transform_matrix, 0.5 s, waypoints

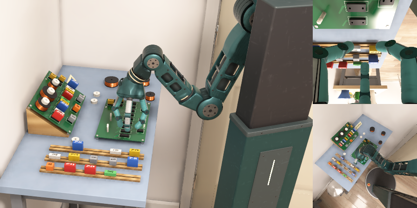R 123 373 81, -34 15 -93, -78 -59 19, 46, tips 0 -32 152, 27 16 152, -27 16 152. Base. Camera -1089 795 949, 79 -33 -52, -35 -93 7
matrix: 0.523 -0.783 -0.337 0.123 -0.790 -0.594 0.154 0.373 -0.321 0.186 -0.929 0.081; gripper: 0.046; thumb: 0.000 -0.032 0.152; index: 0.027 0.016 0.152; middle: -0.027 0.016 0.152
base: 0.000 0.000 0.000

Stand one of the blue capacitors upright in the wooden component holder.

matrix: 0.522 -0.781 -0.343 -0.008 -0.789 -0.595 0.154 0.398 -0.324 0.190 -0.927 0.073
